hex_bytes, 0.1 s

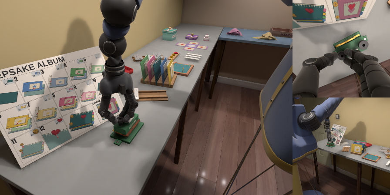R -92 415 521, 0 100 1, 83 0 56, 15, tips 0 -20 176, 15 18 178, -15 18 178. Base. Camera 509, 1 54 84, 100 -1 0

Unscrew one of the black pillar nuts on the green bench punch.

80080080080A819598FFA8008008008007F37F3800800800800800800
